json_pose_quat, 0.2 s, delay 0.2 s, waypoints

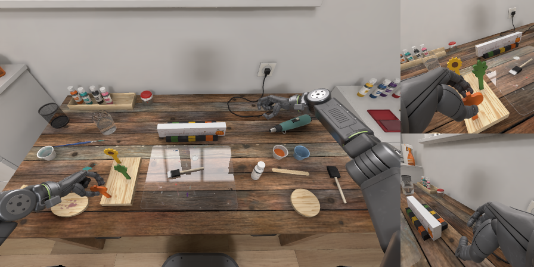R 642 -244 923, -10 59 -80, 88 43 20, 12, tips 15 22 91, 15 57 91, 5 37 62, -8 34 55, -18 33 50. L 349 334 872, 0 -49 -87, -100 0 0, 21, tips 13 -23 104, 20 -56 105, 5 -56 105, -8 -34 55, -18 -33 50. Base. Head 0 52. Camera 128 1 1439, 62 0 -79, 0 -100 0
{"right": {"position": [0.642, -0.244, 0.923], "rotation": [0.202, -0.477, -0.820, -0.242], "gripper": 0.012, "thumb": [0.015, 0.022, 0.091], "index": [0.015, 0.057, 0.091], "middle": [0.005, 0.037, 0.062], "ring": [-0.008, 0.034, 0.055], "little": [-0.018, 0.033, 0.050]}, "left": {"position": [0.349, 0.334, 0.872], "rotation": [0.177, 0.686, -0.683, 0.179], "gripper": 0.021, "thumb": [0.013, -0.023, 0.104], "index": [0.020, -0.056, 0.105], "middle": [0.005, -0.056, 0.105], "ring": [-0.008, -0.034, 0.055], "little": [-0.018, -0.033, 0.050]}, "base": [0.000, 0.000, 0.000], "head": [0.001, 0.901]}

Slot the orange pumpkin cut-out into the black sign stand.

{"right": {"rotation": [0.198, -0.476, -0.822, -0.241], "gripper": 0.013, "thumb": [0.015, 0.021, 0.091], "index": [0.014, 0.058, 0.092], "middle": [0.005, 0.036, 0.062]}, "left": {"rotation": [0.176, 0.686, -0.683, 0.178], "gripper": 0.012, "thumb": [0.013, -0.026, 0.104], "index": [0.020, -0.051, 0.105], "middle": [0.005, -0.050, 0.105]}}
